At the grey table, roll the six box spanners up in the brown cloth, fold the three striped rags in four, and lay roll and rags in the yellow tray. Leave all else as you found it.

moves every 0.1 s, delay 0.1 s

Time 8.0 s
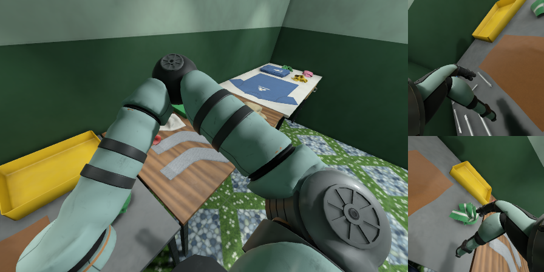C541 R448604276501600499433501574081t513490603i518589604m503590605e492529320 L371612205500600500567500426081t513510603i518411604m503411605e422575123 E458537

R510509487488496493500e504508506
R513512481484495491500e506511510
R516512475479495490500e508516512
R518510469474495490500e510520514
R519505463468496491500e514523517
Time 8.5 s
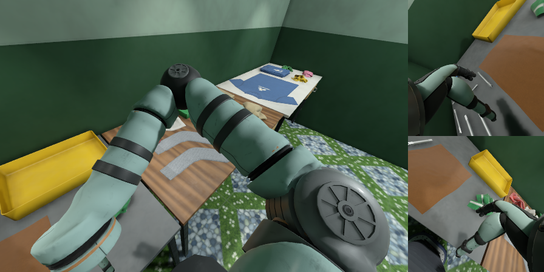C541 R454611266516595474430530565081t513490603i518589604m503590605e494535324 L371612205500600500567500426081t513510603i518411604m503411605e422575123 E458537

R518497459463497491500e516526517
R514487457459500493500e518528516
R509475457454505495500e521531516
R500462462450511496500e524534516
R488449474447519497500e527538514
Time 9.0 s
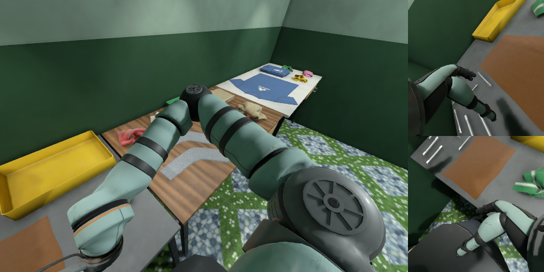C541 R462605241528551419436573524081t513490603i518589604m503590605e503549333 L371612205500600500567500426081t513510603i518411604m503411605e422575123 E458537

R475437491443528494500e531541512
R464430514438536487500e534545508
R456431543433542479500e536548504
R455443572428543472500e538550500
R462463596424541467500e540550495
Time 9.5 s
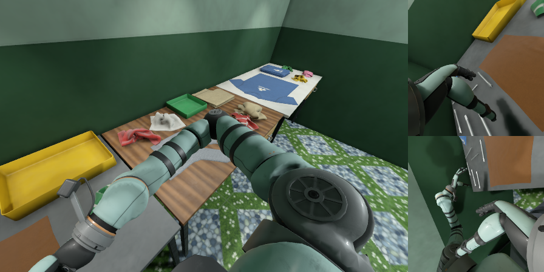C541 R444569243472448419449580467081t513490603i518589604m503590605e519570339 L371613205500600500567500426081t513510603i518411604m503411605e422575123 E458537

R476487610419537467500e541548490
R492515614416534469500e541545486
R510537609416532474500e541541482
R526551595418531480500e541537479
R539556577422530486500e538531477
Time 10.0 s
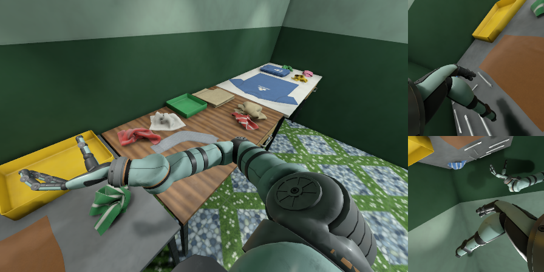C541 R431568305422468553441513421081t513490603i518589604m503590605e542592334 L371612205500600500567500426081t513510603i518411604m503411605e422575123 E458537

R545555558428529491500e535526477
R547550541436529496500e531521478
R547543528444528498500e528517479
R545535519452526500500e525514480
R541529513460524501500e523510482
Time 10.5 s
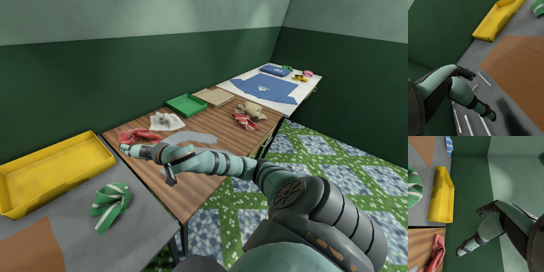C541 R455600336460569561411457490081t513490603i518589604m503590605e561605323 L371612205500600500567500426081t513510603i518411604m503411605e421575123 E458537

R536523509467521501500
R530517505473518501500
R524512502479514500500
R517508501485510500500
R511504501492506500500
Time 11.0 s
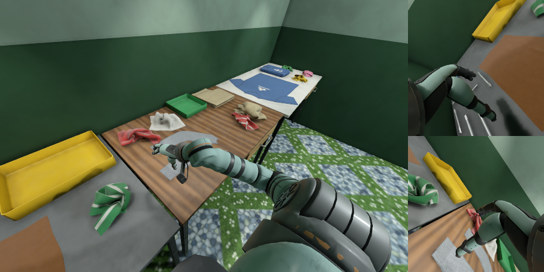C541 R473614339474594522418467546081t513490603i518589604m503590605e572609315 L371612205500600500567500426081t513510603i518411604m503411605e421575123 E458537

R505500500497503500500
hold
hold
hold
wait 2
R502497499
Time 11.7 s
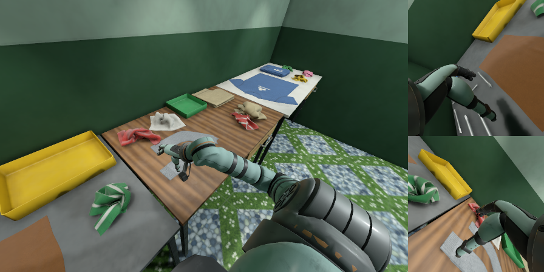C541 R476615339475596516421471553081t513490603i518589604m503590605e573609314 L371612205500600500567500426081t513510603i518411604m503411605e421575123 E458537

hold
hold
hold
Le504520505
Le508544514
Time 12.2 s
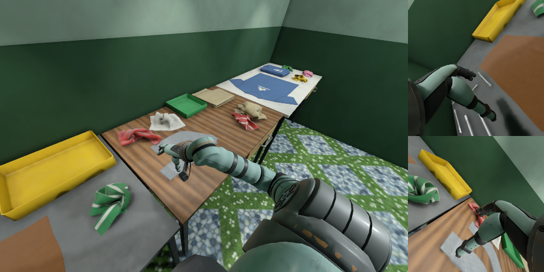C541 R476615339475596516421471553081t513490603i518589604m503590605e573609314 L371612205500600500567500426081t513510603i518411604m503411605e421575123 E458537

Le509554522
Le509553528
Le508549534
Le508545539
Le507541544
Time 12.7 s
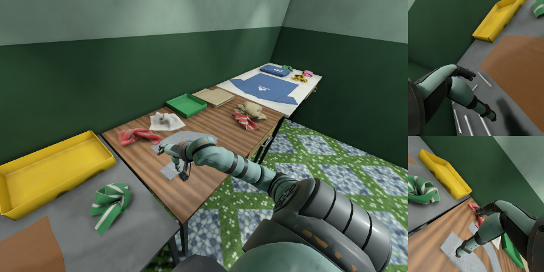C541 R476615339475596516421471553081t513490603i518589604m503590605e573609314 L371612205500600500567500426081t513510603i518411604m503411605e426601136 E458537

Le505533542
Le502517525
L501498500
hold
hold
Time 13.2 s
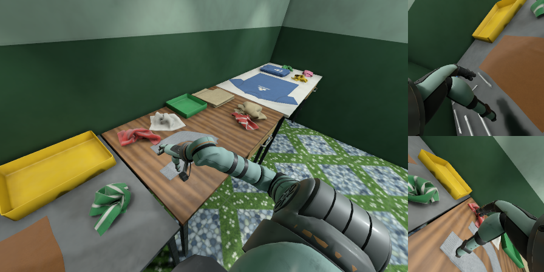C541 R476615339475596516421471553081t513490603i518589604m503590605e573609313 L371612205500600500567500426081t513510603i518411604m503411605e428615152 E458537

hold
L501499500
L502499502 B500501501
L503499503 B500503501
L504499504500501500500 B500505502
L504499505 B499506502
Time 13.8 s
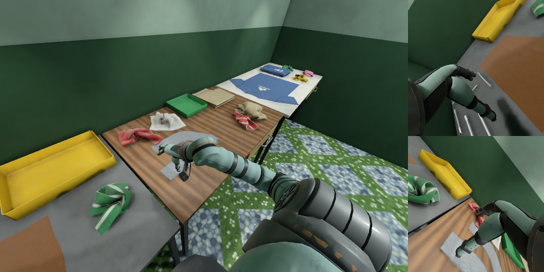C541 R476615339475596516421471553081t513490603i518589604m503590605e573609313 L371612206500600500567500426081t513510603i518411604m503411605e428615152 E458537

L504499506 B499507503
L506498508 B500508503
L508498510500501500500e498503506 B500509504
L508499512 B499511504
L509499513501501500500 B499512505
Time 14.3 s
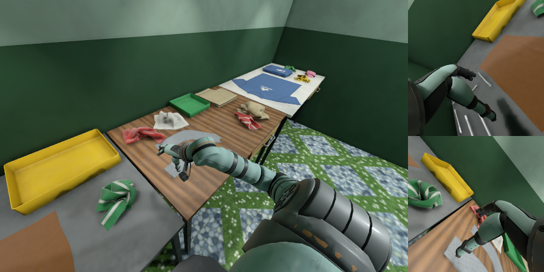C542 R473616340476596516421471554081t513490603i518589604m503590605e570611314 L371614213500600499565500424081t513510603i518411604m503411605e423618156 E458537

L509498512 B499513505
L510498513500501500500 B499514506
L511499515500502500500 B499514506
L511499516e497503509 B499515506
L512499517500501500500e497503510 B499515506
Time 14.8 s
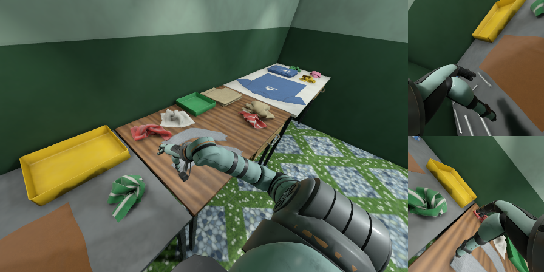C542 R472616344476596517421471554081t513490603i518589604m503590605e568610317 L374614225500600500563500422081t513510603i518411604m503411605e419618162 E458537

L512498516500502500500e496501509 B499516506
L513498516e496501509 B499516507
L513499516501501500500e496502510 B499516507
L512498517501502500500e495502511 B499516506
L512498517e495501511 B499516506
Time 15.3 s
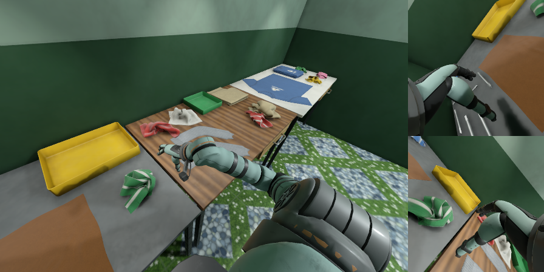C540 R472614339476596517421471554081t513490603i518589604m503590605e569608313 L381611230499600500561500421081t513510603i518411604m503411605e418616163 E458537

L512499516500501500500e496501511 B499516507
L513499515500501499500e496501511 B499515506
L513498515 B499515506
L512498514500502500500 B499514506
L511498513 B499513505
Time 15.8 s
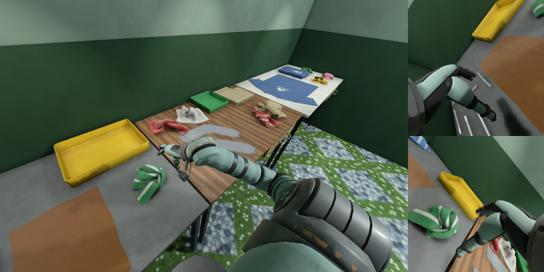C541 R472615337475596516420471552081t513490603i518589604m503590605e569610314 L390613235500600499562500422081t513510603i518411604m503411605e419618165 E458537

L510499512501501500500 B499513505
L510498512501501500500 B499512505
L509498510e499502512 B499510504
L508499509500501500500 B500509504
L508498508 B500508503
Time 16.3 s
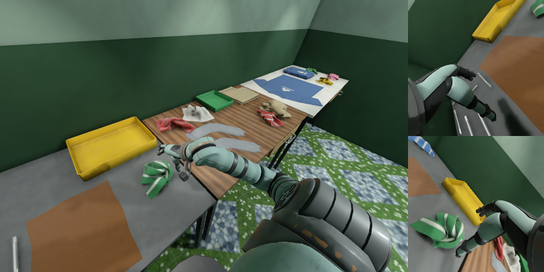C542 R472613342476596516421471554081t513490603i518589604m503590605e569607316 L393610248500600500558500419081t513510603i518411604m503411605e414616176 E458537

L506498506 B500507502
L505499505500501500500 B499505502
L504499503 B499504502
L503498501
hold
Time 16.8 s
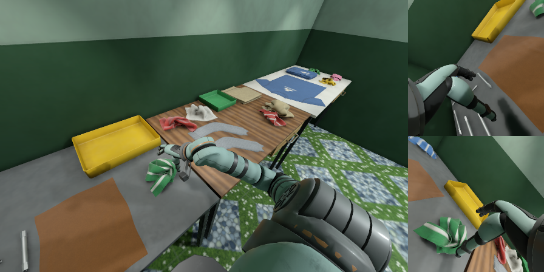C541 R475614339475596516421471553081t513490603i518589604m503590605e572609314 L399612249500600500557500418081t513510603i518411604m503411605e416618177 E458537

hold
E502500
E515503
E542508
E575516
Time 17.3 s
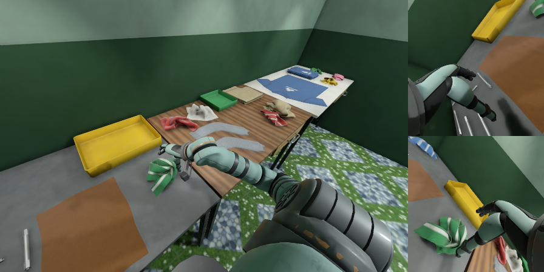C541 R476615340476596516421471554081t513490603i518589604m503590605e572609314 L399612251500600500557500418081t513510603i518411604m503411605e416618178 E459537

E606522
E627526
E634528
E627527
E607522
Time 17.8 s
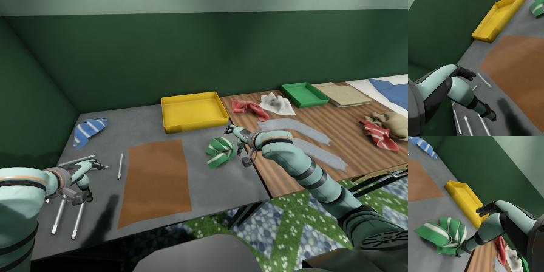C549 R529613344487596526457471585081t513490603i518589604m503590605e601607274 L418611303500600500510500400081t513510603i518411604m503411605e398617231 E491544

E575515
hold
hold
hold
hold
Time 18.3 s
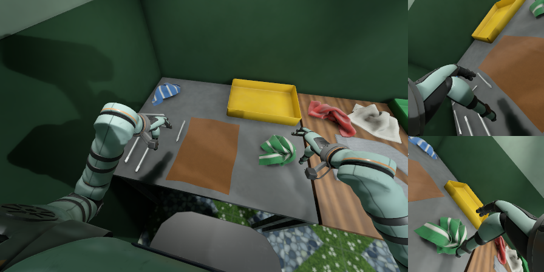C554 R581607314500596529499471596081t513490603i518589604m503590605e614602219 L464605326500600500465500406081t513510603i518411604m503411605e413611271 E514549

hold
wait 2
L498499500500498500500t500495501i500505501m500505500
L495500501500495500500t500490501i500510501m500511500
L491502502500492500500t500489501i500512501m500512500
L488504503500489500500t500488500i500512500m500512500
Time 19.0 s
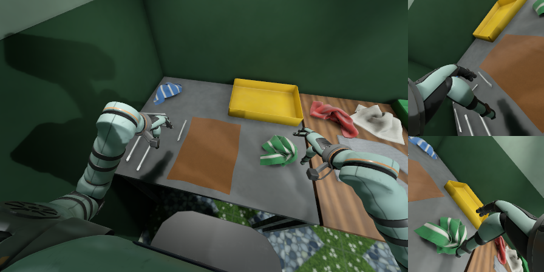C554 R582607313500596529500471596081t513490603i518589604m503590605e614602218 L464605327500600500467500406077t513506604i518416605m503415605e414611271 E514549

L485504504500486500500t500489500i500511500m500512500
L484504504500484500500t500489500i500511500m500512500
L484505504501483500500t500495500i500502500m500502500e504505493
L483505505501484500500t501484498i500509499m500504499e505505493
L483505505500484500500t500497500i500503500m500504500
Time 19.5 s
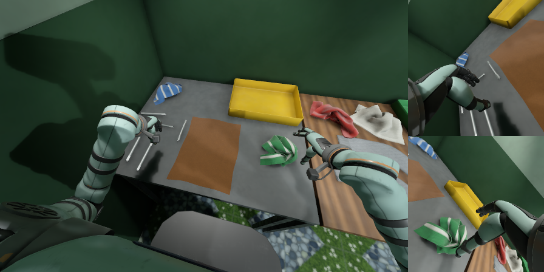C554 R582607313500596529500471596081t513490603i518589604m503590605e614602218 L456608329500600500494500400045t513490605i518433606m504432605e414613268 E514549

L483505505500484501500t500498500m500502500
L484505505500484501500t500488498i500510498m500507499
L484505505500484500500t500501500i500500499m500501500
L484504504500484500500i500498500
L483504504500484501500
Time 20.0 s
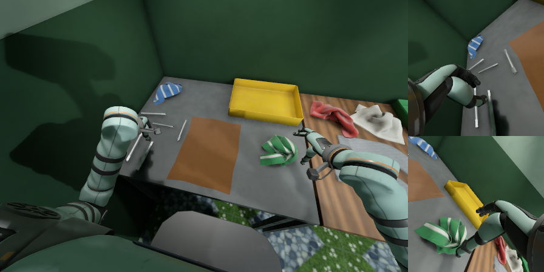C554 R582607313500596529500471596081t513490603i518589604m503590605e614602218 L447612333500600500525500403026t513478604i518441604m504438605e416615265 E514549

L484505505501484501500
L484505505501484500500
L483505505500484500500
L483505505500484500500e506501502
L484506504500484500500e505501502
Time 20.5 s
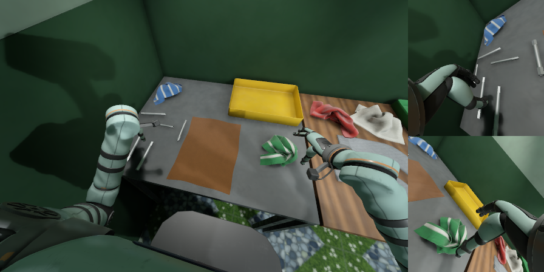C554 R582607313500596529500471596081t513490603i518589604m503590605e614602218 L436616336500600500556500417036t513485604i518436605m504436605e422617265 E514549

L485507504500484501500e507502502
L486508503500484501500e508502502
L487509503500484500500
L488510503501484500500
L488511502501484501500
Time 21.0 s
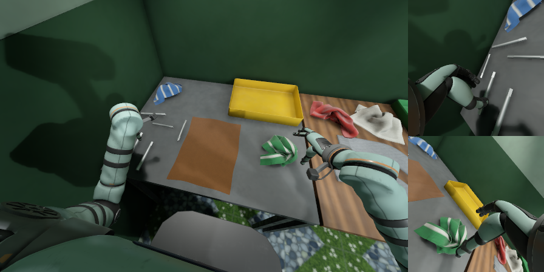C554 R582607313500596529500471596081t513490603i518589604m503590605e614602218 L428621339501600499579499439036t513485604i518436605m504436605e426618266 E514549

L488511502500484501500
L487511502500484500500
L487511502500484500500
L488511502500484500500e505499505
L489510502501486500500
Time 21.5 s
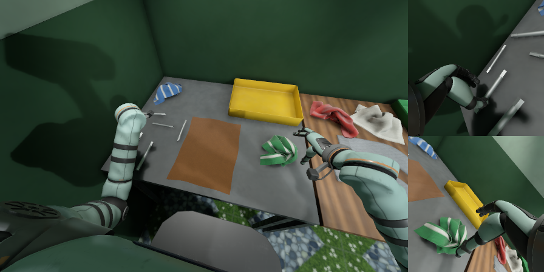C554 R582607313500596529500471596081t513490603i518589604m503590605e614602218 L421628340500600499594499466036t513485604i518436605m504436605e431618268 E514549

L490508502501488501500
L493506501500490501500
L496503500500494500500
hold
L499499499500499500500
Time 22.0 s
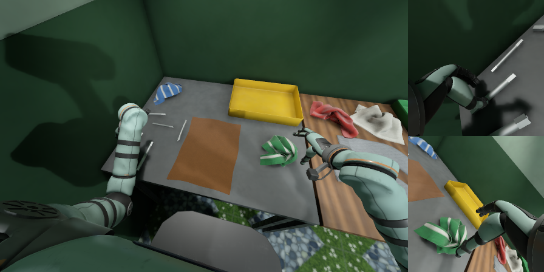C554 R582607313500596529500471596081t513490603i518589604m503590605e614602218 L418632342500600500599500483036t513485604i518436605m504436605e433618269 E514549

hold
hold
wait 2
L499498499
L499497499
hold
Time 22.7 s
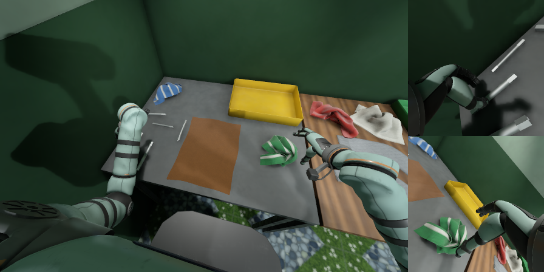C554 R582607313500596529500471596081t513490603i518589604m503590605e614602218 L417632341500600500599500484036t513485604i518436605m504436605e433618270 E514549

hold
hold
L500503499
L499507499
L499512498
L499517498
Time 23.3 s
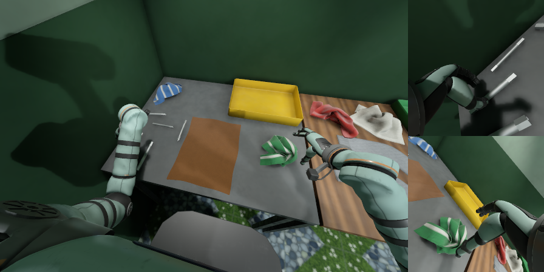C554 R582607313500596529500471596081t513490603i518589604m503590605e614602218 L417634341500600500599500484036t513485604i518436605m504436605e432618269 E514549

L499520498
L499519498500501500500e486499494
L499514499
L499508499
L500503499
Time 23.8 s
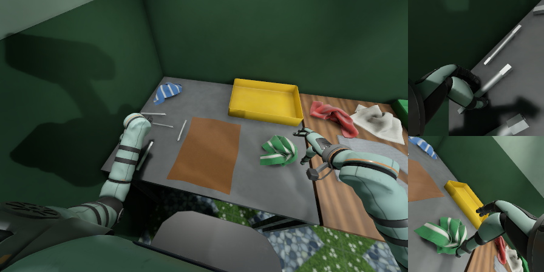C554 R582607313500596529500471596081t513490603i518589604m503590605e614602218 L417644341499600499599500484036t513485604i518436605m504436605e427618266 E514549

hold
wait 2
Lt500495500i500505500m500505500
hold
Lm500505500
Lt500496500i500505500m500505500
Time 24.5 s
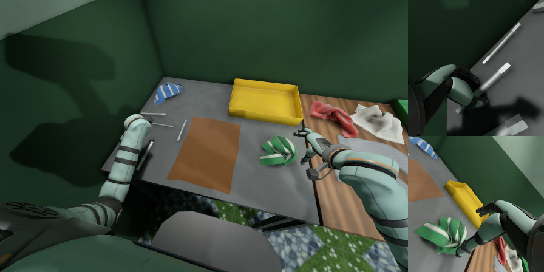C554 R579608315500596529500471596081t513490603i518589604m503590605e612603220 L414646342500600500599500484030t513482604i518439605m504440605e424619267 E514549

Lt500496500i500505500m500505500
Li500505500m500505500
Lt500496500i500506500m500505500
Lt500496500i500506500m500505500
Lt500495500i500506500m500505500
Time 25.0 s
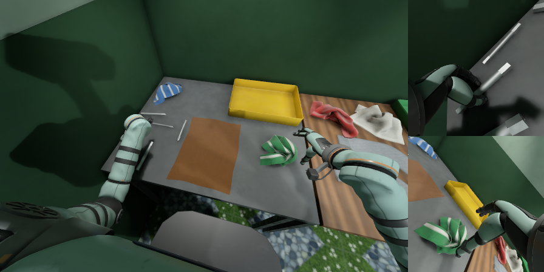C554 R579608315500596530500470596081t513490603i518589604m503590605e612603220 L414646342499600500599500484021t513479604i518443606m504446605e424619267 E514549

Lt500496500i500507500m500505500
Lt500501500i500508500m500500499
Li500509499
Li500510498m500499499
Lt500495499i500506498m500502500
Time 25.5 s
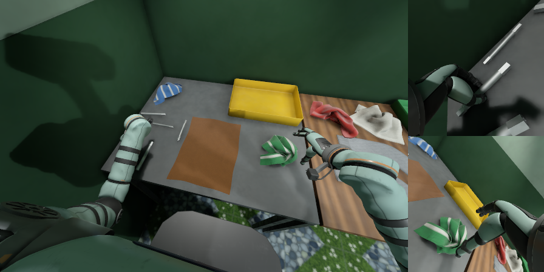C554 R579608315500596530500470596081t513490603i518589604m503590605e612603220 L414646342499600500599501484016t513478605i518450607m504449605e424619267 E514549

Lt500488497i499506497m500503499
Lt501482496i499508497m500505499
Lt502483495i499509496
Li499510497m500504499
Lm500504498
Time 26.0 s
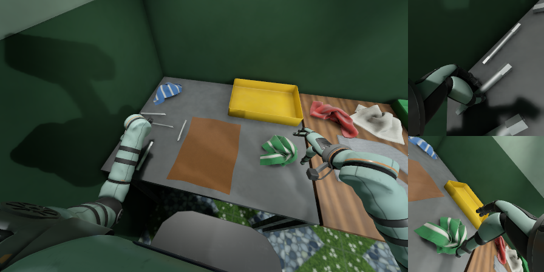C554 R579608315500596529500471596081t513490603i518589604m503590605e612603220 L414646342499600500599501484012t513475605i518451606m503450605e424619267 E514549

Lt502486496
hold
L500499499
L500496499
L501491499
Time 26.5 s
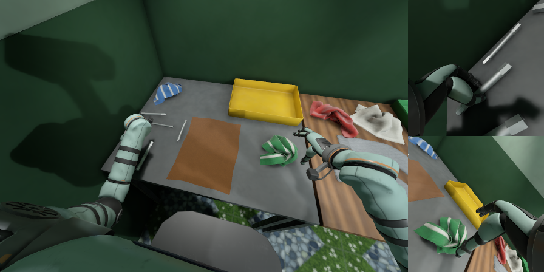C554 R579608315500596529500471596081t513490603i518589604m503590605e612603220 L414646342499600500599501484012t513475604i518452606m503450605e424619267 E514549

L502485499
L505481498500501500500
L511480497500504500500
L518482496500508500500
L526485494500511500500e507502497
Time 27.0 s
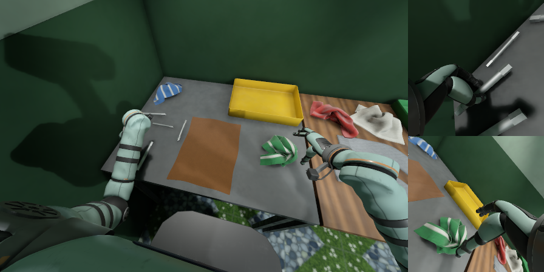C554 R582607313500596529500471596081t513490603i518589604m503590605e614602218 L420637340500600500598500481012t513475604i518452606m503450605e431619266 E514549

L532487493500514500500
L536489493500516500500
L537491493500517500500
L536492493500517499500
L533495493500517499500e499501497
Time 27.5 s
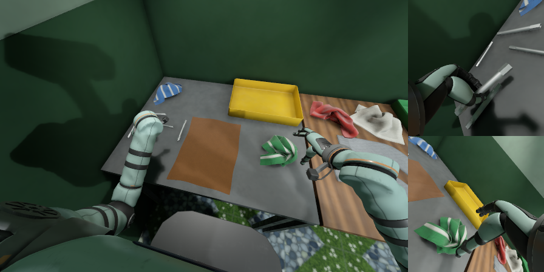C554 R582607313500596529500471596081t513490603i518589604m503590605e614602218 L438631337499600500589501455012t513475605i518452606m503450605e436620263 E514549

L529498493500517500500e492500498
L526499493500517500500e490499499
L525500494499517499500e489498501
L525501494499517499500e488497502
L525501493500517499500e488497503
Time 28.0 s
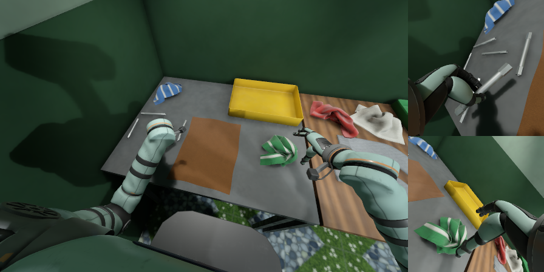C554 R582607313500596530500471596081t513490603i518589604m503590605e614601218 L456630333499600500567500426012t513475605i518452606m503450605e431620262 E514549

L524501493500517499500e488496505
L524502494500517499500e488495507
L525501494500517499500e489495509
L525501494500517499500e491494510
L525501494500517500500e492494511
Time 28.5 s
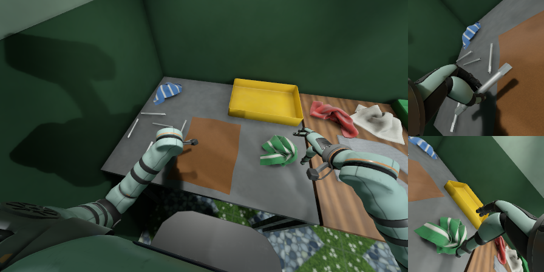C554 R582607313500596529500471596081t513490603i518589604m503590605e614602218 L470632330500600500539500408012t513475605i518452606m503450605e425617266 E514549

L524501493500517500500e493493512
L524500494500517499500e494493513
L524500494500517499500e495493514
L524501494500517499500e496493515
L525502494499517499500e498493515
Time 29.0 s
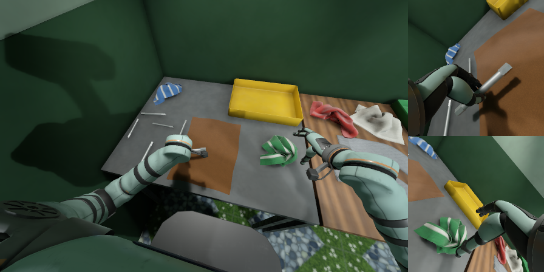C554 R582607313500596529500471596081t513490603i518589604m503590605e614602218 L483633327499600500510500401012t513475605i518452606m503450605e423615272 E514549

L525503494500516500500e500493515
L525506494500515500500
L522511494500513499500
L517514495500510499500
L511514497500506499500
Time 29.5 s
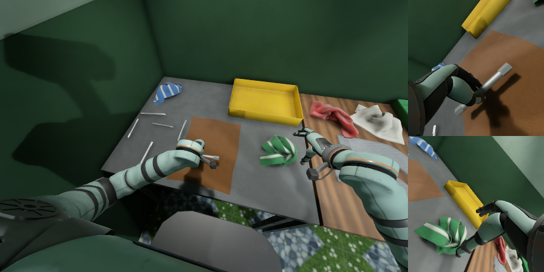C554 R582607313500596529500471596081t513490603i518589604m503590605e614602218 L498638323499600500479500402012t513475605i518452606m503450605e423611279 E514549

L505511499500503499500
L501508499
L500505499
L500502499
hold
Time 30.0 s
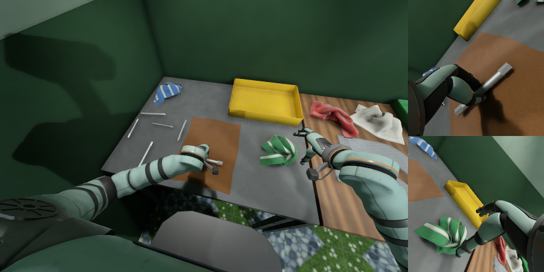C554 R582607313500596529500471596081t513490603i518589604m503590605e614602218 L500644323500600500475500403012t513475605i518452606m503450605e423611279 E514549

hold
Lt501489497i500507498
Lt500496499i500502499m500501499
Lt500501500i500499500m500499500
Lt500501500m500499500
Lt500502500i500498500m500498500
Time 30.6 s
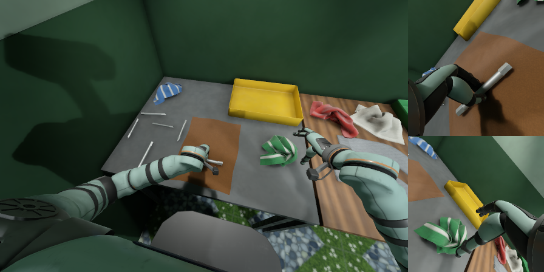C554 R582607313500596529500471596081t513490603i518589604m503590605e614602218 L500644323500600500475500403014t513477605i518450606m503449605e423611279 E514549

Lt500502500i500498500m500497500
Lt500505500i500494499m500495500
Lt500502500i500493499m500495500
Lt500499500
Lt500498500i500497500
